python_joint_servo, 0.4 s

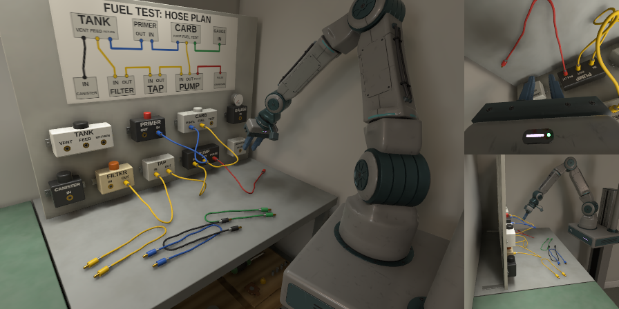R joints 56 28 36 119 -38 10 38, 555 -206 152, 50 -7 -86, 45 88 18, 28. Torso joints 599. Camera 2 610 509, 57 -73 -37, -78 -63 4
arm.servo_j([0.974, 0.489, 0.621, 2.080, -0.660, 0.181, 0.659])
arm.gripper.move(0.028)
torso.move(0.599)

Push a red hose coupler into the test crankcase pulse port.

arm.servo_j([0.577, 0.544, 0.125, 1.981, -0.738, 0.299, 1.128])
